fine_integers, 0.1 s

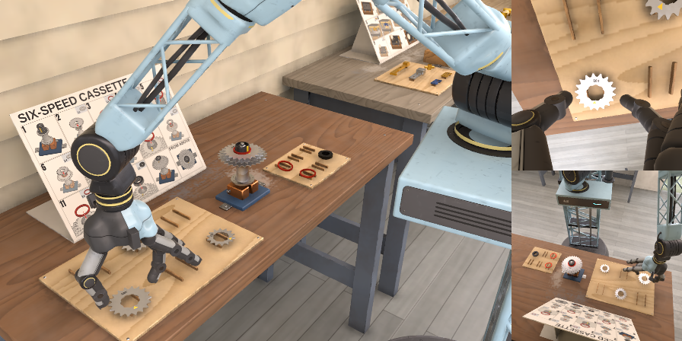R 569 481 47, 0 0 -100, -38 -92 0, 77, tips 0 -51 176, 30 125 157, 0 48 178, -30 125 157. Camera 19 995 693, 42 -76 -50, -87 -49 0
56887,48118,4743,-30791,6154,4,7654,0,-5137,17612,3034,12473,15677,0,4847,17798,-3034,12451,15689

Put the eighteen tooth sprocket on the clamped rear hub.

56904,48143,4615,-30780,6142,7,7659,0,-5091,17611,3034,12505,15635,0,4887,17801,-3034,12543,15675
